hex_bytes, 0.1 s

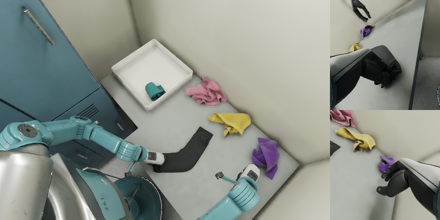R 265 836 87, 0 100 0, 77 0 64, 29, tips 15 25 124, 21 69 125, 4 69 125. L -100 923 157, -2 100 0, -100 -2 -1, 1, tips 15 -35 125, 22 -51 126, 3 -52 125. Base. Camera 1744, -6 90 43, 100 7 0

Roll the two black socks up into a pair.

800800800800800800B1F8008008008008008008008008008057F67D077C8027F5FFF800800800800800800800800800800800800
